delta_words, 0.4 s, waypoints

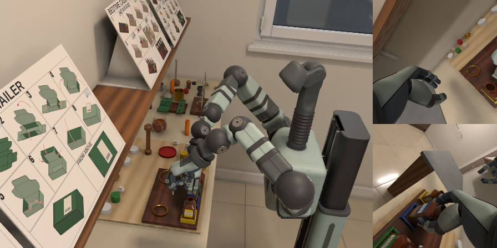R 71 872 1055, -11 99 2, -13 1 -99, 35, tips 12 14 104, 20 61 105, 5 61 105, -9 36 46. L 25 746 905, 1 100 0, 100 -1 -5, 22, tips 13 -22 104, 20 -57 105, 5 -56 106, -9 -34 55. Base. Camera 977, 3 51 86, 100 -6 0

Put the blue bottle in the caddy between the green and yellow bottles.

R down 22 away 1 tipnear 1 cw 1 tipright 1 close 15t502522495i499489498m499489497r500500500 L close 1t500500500i500499500m500500500r500500499 B500500500
